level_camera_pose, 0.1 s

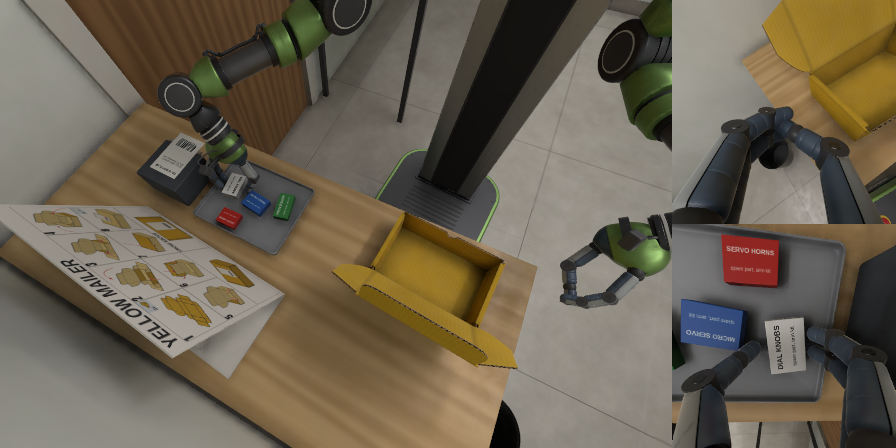R -279 646 403, -15 97 -17, -95 -10 31, 51, tips 0 -35 145, 12 33 147, -12 34 146. L 362 536 98, -61 56 -56, -43 35 83, 0, tips 0 -3 141, 12 1 144, -12 1 144. Base. Camera 670, -4 91 41, 100 5 0
R430662351485597483405490531051t500500500i500500500m500500500 L591634274439556444457535583000t500500500i500500500m500500500 B500500500

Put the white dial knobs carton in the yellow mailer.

R430662351484597483405490531042t500505500i500496500m500496500 L590634274439556444457535583000t500481487i500516490m500517490
